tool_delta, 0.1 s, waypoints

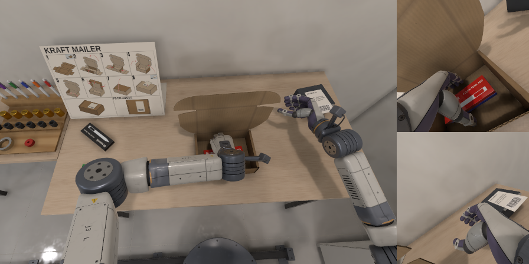R 306 577 414, -76 41 50, 57 6 82, 46, tips 15 16 125, 21 77 126, 4 77 125, -12 78 122, -28 80 110. L 90 692 272, 0 100 2, 7 2 -100, 89, tips 15 6 125, 21 -99 126, 4 -99 126, -13 -98 122, -28 -98 105. Base. Camera 728, -1 88 47, 100 2 0

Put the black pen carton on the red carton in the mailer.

R500500500500500499501t500499500i500500500m500500500r500500500l500500500 L500500493500500500501t500501500i500500500m500499500r500498500l500499500 B500500500
